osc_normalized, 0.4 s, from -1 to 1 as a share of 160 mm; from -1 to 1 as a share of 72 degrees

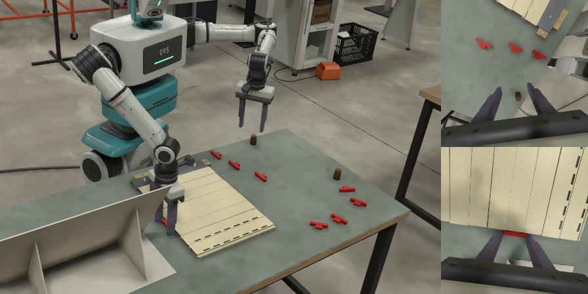R 462 -356 13, 0 0 -100, 94 -35 0, 61. L 423 180 123, -3 9 -100, -96 -27 0, 68. Base. Camera 1228 -1304 1006, -46 73 -50, 82 57 8

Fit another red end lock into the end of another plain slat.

[0.000, 0.000, 0.000, 0.000, 0.000, 0.000, -0.10, -0.356, -0.443, -0.218, -0.048, 0.000, -0.337, -0.27, 0.000, 0.000, 0.000]
